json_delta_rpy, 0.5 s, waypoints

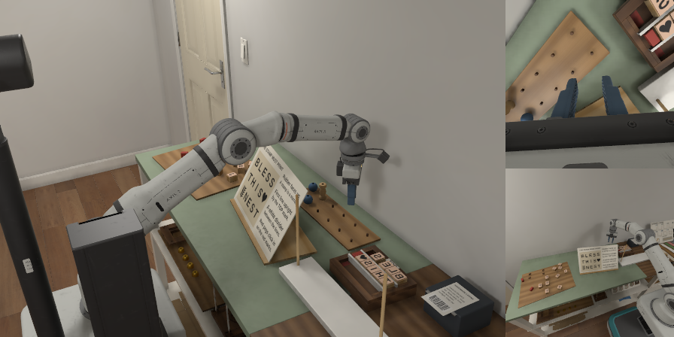R 83 -726 164, 0 -1 -100, -77 64 0, 31. Base. Camera -1041 66 978, 82 -35 -46, -42 -91 -5

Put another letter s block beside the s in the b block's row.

{"arm": {"position": {"x": 1.7, "y": 0.1, "z": -0.2}, "rotation": {"roll": 0.0, "pitch": 0.1, "yaw": 0.0}}, "base": {"forward": 78.0, "left": 0.0, "turn_left": 0.0}}
